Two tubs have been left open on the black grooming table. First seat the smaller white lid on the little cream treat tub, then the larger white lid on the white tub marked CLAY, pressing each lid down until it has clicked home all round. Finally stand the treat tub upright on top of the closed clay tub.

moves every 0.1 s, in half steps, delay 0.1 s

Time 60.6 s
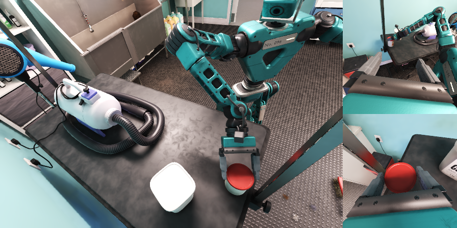C548 R536635291495562421400500506085e500560382 L642573373416533458457504590094e728615412

R498500501500500500490
R500500500500500500490
R500500500500500500490
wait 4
R500474500
R500448500e508466521
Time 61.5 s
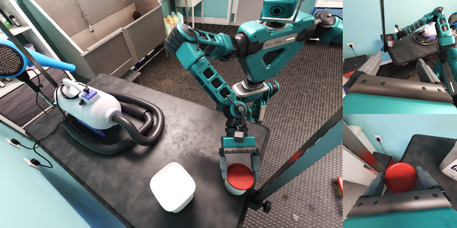C548 R535635291496562421400500506085e500560382 L642573373416533458457504590094e728615412

R501428502e513456528
R498422501e509462533
R489422498498502501500e501474534
R475424496498506501500e489488533
R446430495500516500500e481500532
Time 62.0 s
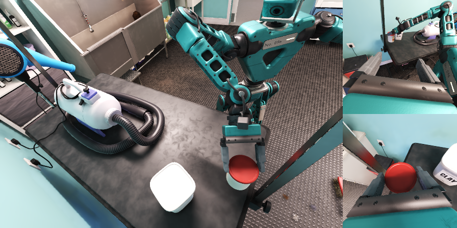C548 R534617291495562421400500506085e502551390 L642573373416533458457504590094e728615412

R420438493500524500500
R403450490500526500500
R396458490500528500500
R392468493498530501500
R390476492498530501500
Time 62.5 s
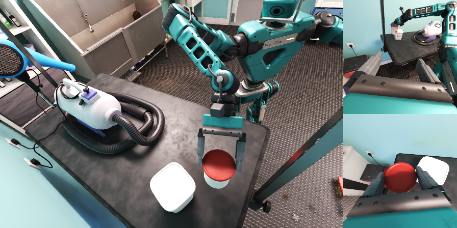C548 R512602288479562424404500527085e498550397 L642573373416533458457504590094e728615412

R390486490500530500500
R394496492500530500500
R414502494498524501500
R440504497498516501500
R470504500
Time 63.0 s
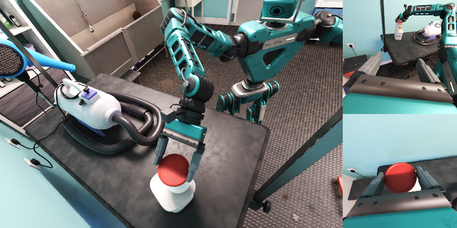C548 R484599286460562433414500552085e497553396 L642573373416533458457504590094e728615412

R493502500500504500500
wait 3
R500498500
hold
hold
R500514500
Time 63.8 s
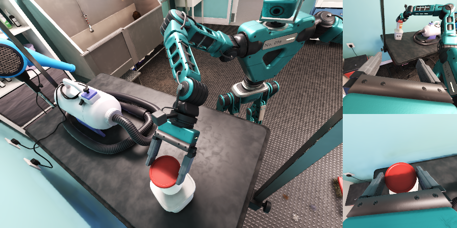C548 R480599286457562434417500555085e497554395 L642573373416533458457504590094e728615412

R500526500
R500526500
R500518500
R501514502
R501510502
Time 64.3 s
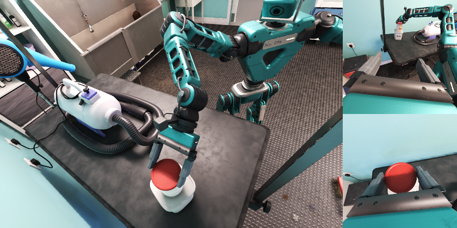C548 R480605286457562434417500555085e496555394 L642573373416533458457504590094e728615412

hold
R500502500
hold
hold
R500504500500500500510
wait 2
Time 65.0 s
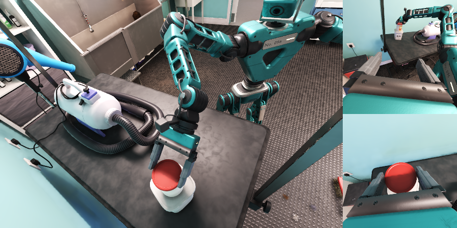C548 R480606286456561434417500555085e496555393 L642573373416533458457504590094e728615412

hold
hold
hold
R501488502
R504472509
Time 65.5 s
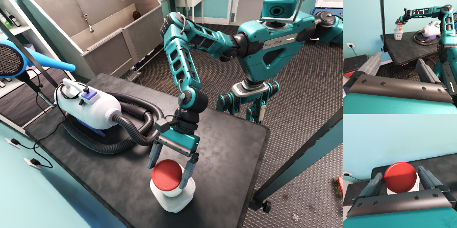C548 R480606286457562434417500555094e496555393 L642573373416533458457504590094e728615412

R510456517
R515452524
R521450532
R529448543e505472544
R532452546e507472542
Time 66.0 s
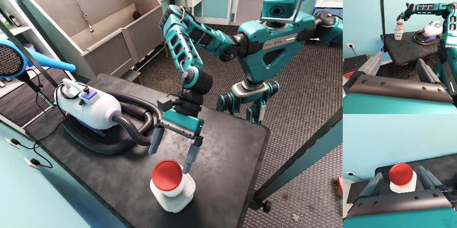C548 R485592294457561434416500555094e497550402 L642573373416533458457504590094e728615412

R526464538
R514482522
R505494506
hold
hold
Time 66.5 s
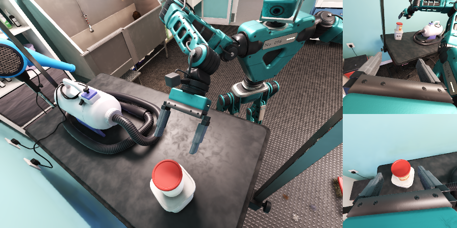C548 R489587300457561434417500555094e497547408 L642573373416533458457504590094e728615412

hold
hold
hold
hold
hold
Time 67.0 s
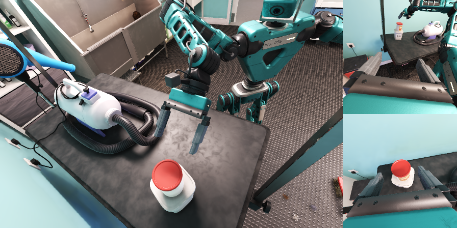C548 R489587299457561434417500555094e497547407 L642573373416533458457504590094e728615412

hold
hold
hold
hold
hold
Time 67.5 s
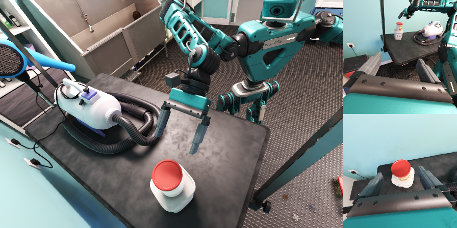C548 R489587299457561434417500555094e497547407 L642573373416533458457504590094e728615412

done
